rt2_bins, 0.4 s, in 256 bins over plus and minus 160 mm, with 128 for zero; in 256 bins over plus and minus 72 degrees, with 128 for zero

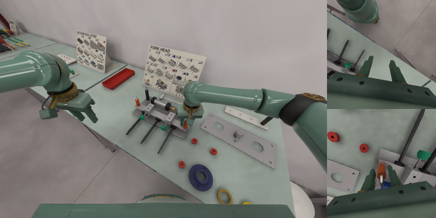R 447 -116 83, 0 0 -100, -1 100 0, 35. L 388 301 204, -1 1 -100, 15 99 0, 46. Base. Head 0 49. Camera 133 0 554, 66 0 -75, 0 -100 0

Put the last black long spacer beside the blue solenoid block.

0 128 128 135 128 128 128 177 128 128 128 128 128 128 147 128 128 128 128 128
